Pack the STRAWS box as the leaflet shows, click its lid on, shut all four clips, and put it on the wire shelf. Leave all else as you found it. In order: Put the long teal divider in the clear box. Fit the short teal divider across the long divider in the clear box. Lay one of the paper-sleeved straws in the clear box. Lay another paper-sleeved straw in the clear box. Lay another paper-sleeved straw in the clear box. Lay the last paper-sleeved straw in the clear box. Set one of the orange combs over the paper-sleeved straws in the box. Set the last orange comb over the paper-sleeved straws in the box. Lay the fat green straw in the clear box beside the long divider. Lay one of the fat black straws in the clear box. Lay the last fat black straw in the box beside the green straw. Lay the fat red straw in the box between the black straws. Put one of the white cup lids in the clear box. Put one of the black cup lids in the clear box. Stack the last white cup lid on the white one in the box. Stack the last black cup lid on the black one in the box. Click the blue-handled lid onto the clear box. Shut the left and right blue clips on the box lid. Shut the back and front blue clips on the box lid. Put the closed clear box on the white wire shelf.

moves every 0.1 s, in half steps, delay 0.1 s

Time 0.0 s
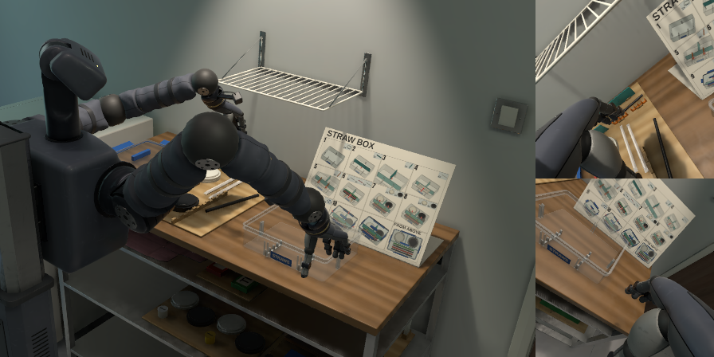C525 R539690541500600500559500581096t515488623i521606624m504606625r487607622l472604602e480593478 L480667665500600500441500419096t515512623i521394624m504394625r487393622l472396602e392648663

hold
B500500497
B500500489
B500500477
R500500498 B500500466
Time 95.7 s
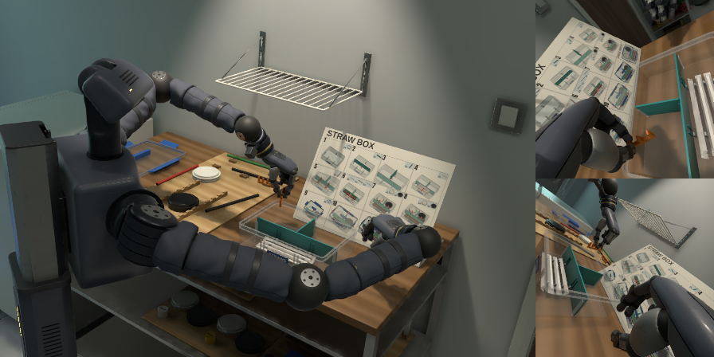C525 R576698577484587547470450582026t515526624i524567625m506567625r490540566l478539559e528677497 L523696630503600505401502514000t515463624i517447625m507455563r490457556l478458550e431632674

L536500405497528506500
L537500403499528506500
L536502405499528506500
L534506409497530506500e564516451
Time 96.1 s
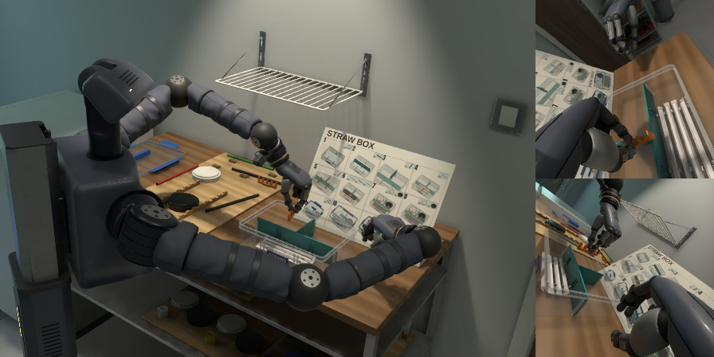C525 R576698577484587547470450582026t515526624i524567625m506567625r490540566l478539559e528677497 L530696611499600504405498532000t515463624i517447625m507455563r490457556l478458550e446634664

L531516419497528506500t502490497
L525524436500522504500
L514530463500514502500
L503530488
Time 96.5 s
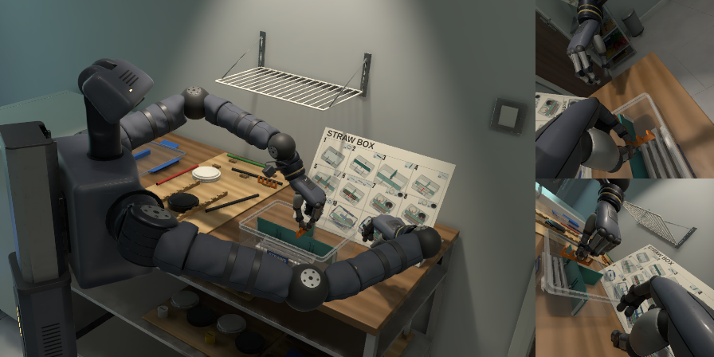C525 R577698577484587547471450582026t515526624i524567625m506567625r490540566l478539559e528677497 L536700595495600504413494550000t515462624i517446625m507455563r490457556l478458550e456639655

L500518500498502500500
hold
L500500500
hold
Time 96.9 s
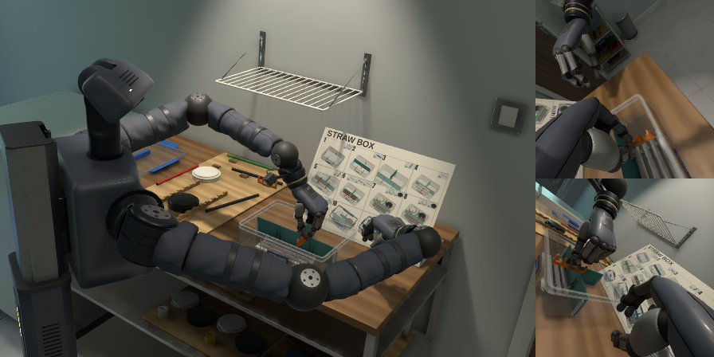C525 R576698577484587547470450581026t515526624i524567625m506567625r490540566l478539559e528677497 L536703595495600503414494551000t515462624i517446625m507455563r490457556l478458550e456641655

L498500500500500498500
L498502500500500496500
L496504498499500494500
L496506496497498494500
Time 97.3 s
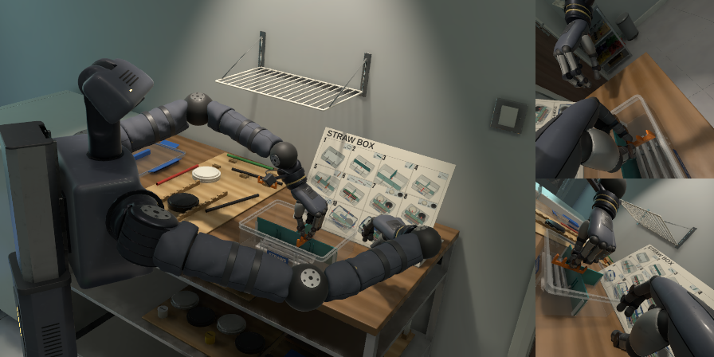C525 R576698577484587547470450581026t515526624i524567625m506567625r490540566l478539559e528677497 L536704594498600503414497551000t515462624i517446625m507455563r490457556l478458550e456641656

L496506496497498494500
L498514498
L500520500e504504496
L500514500
